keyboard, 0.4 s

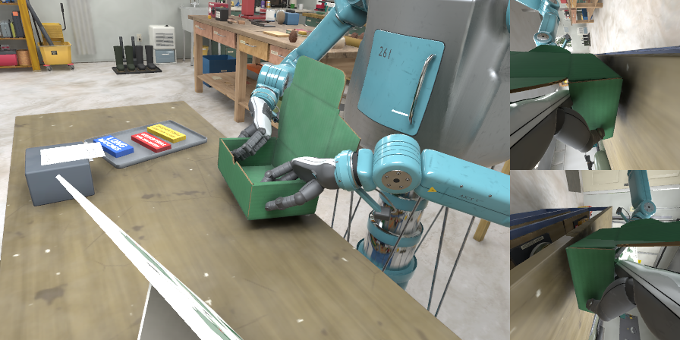R -27 344 739, -68 66 -31, 37 -6 -93, 4, tips 13 41 122, 20 59 124, 4 59 125. L 45 341 534, -78 59 -23, 35 11 -93, 4, tips 16 -41 121, 21 -59 123, 3 -61 126. Base. Camera 404, 3 46 89, 100 -6 0

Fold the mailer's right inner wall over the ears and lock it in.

R> d4 r5 w16 x4 thumb -2 -7 4 index 0 3 2 middle 0 3 2 L> d7 r6 w19 q1 x4
